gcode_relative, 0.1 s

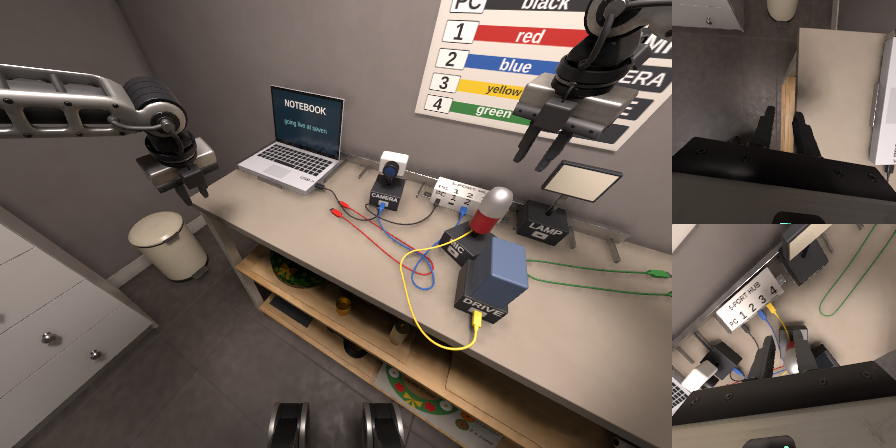R 483 -350 215, 13 -16 -98, -81 -59 -1, 26. L 509 310 111, 23 26 -94, 75 -67 0, 26. Base. Head 0 46. Camera 121 0 421, 70 0 -72, 0 -100 0

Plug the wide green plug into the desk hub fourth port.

T1 G91 G1 X-7.6 Y-23.0 Z-8.2 A0.3 B0.1 C-3.3 S26.4
